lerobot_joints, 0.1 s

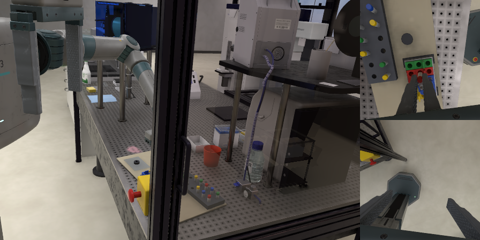R joints 126 50 -81 131 -48 101 -93, 358 -219 1446, 0 0 -100, 0 -100 0, 128. L joints 83 75 -121 116 70 -58 0, 421 464 960, 0 0 -100, -74 -67 0, 12. Torso joints 926. Base. Camera 623 -692 1597, -11 93 -34, 99 14 7
{"right_j1.pos": 125.8, "right_j2.pos": 49.6, "right_j3.pos": -81.0, "right_j4.pos": 130.6, "right_j5.pos": -48.1, "right_j6.pos": 100.7, "right_j7.pos": -93.0, "right_grip.pos": 100, "left_j1.pos": 83.4, "left_j2.pos": 75.0, "left_j3.pos": -121.0, "left_j4.pos": 115.8, "left_j5.pos": 69.7, "left_j6.pos": -57.7, "left_j7.pos": -0.4, "left_grip.pos": 10, "t1.pos": 925.9, "forward.pos": 0.0, "left.pos": 0.0, "turn_left.pos": 0.0}

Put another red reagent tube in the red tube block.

{"right_j1.pos": 125.8, "right_j2.pos": 49.6, "right_j3.pos": -81.0, "right_j4.pos": 130.5, "right_j5.pos": -48.2, "right_j6.pos": 100.7, "right_j7.pos": -93.1, "right_grip.pos": 100, "left_j1.pos": 82.8, "left_j2.pos": 74.5, "left_j3.pos": -121.1, "left_j4.pos": 115.2, "left_j5.pos": 69.4, "left_j6.pos": -57.0, "left_j7.pos": -0.2, "left_grip.pos": 0, "t1.pos": 925.8, "forward.pos": -0.3, "left.pos": 0.1, "turn_left.pos": 0.0}
